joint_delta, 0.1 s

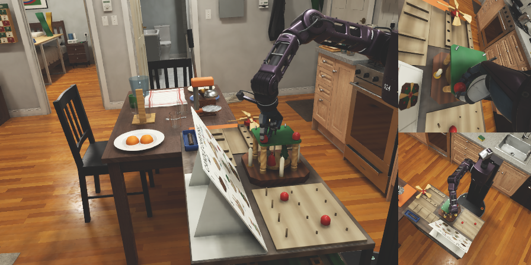R joints 112 -4 -145 69 137 -76 173, 520 -31 165, 17 20 -97, -59 -76 -26, 19, tips 14 23 105, 20 55 105, 5 54 105, -9 36 47, -18 35 43. Torso joints 755. Base. Camera 792 912 617, -5 -91 -40, -100 8 -5

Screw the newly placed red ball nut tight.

R500515528531421506424502t500498500i500502500m500502500r500500500l500500500 B500500500
